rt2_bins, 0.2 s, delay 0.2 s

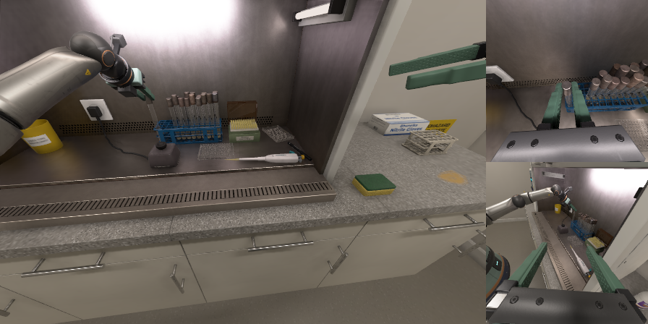R 385 -293 300, 45 84 -31, 89 -46 3, 80. L 744 250 183, 79 1 -61, 2 -100 1, 18. Camera 126 -9 347, 79 -9 -60, -11 -99 0

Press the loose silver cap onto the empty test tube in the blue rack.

0 128 128 128 128 128 128 0 128 127 128 128 129 102 254
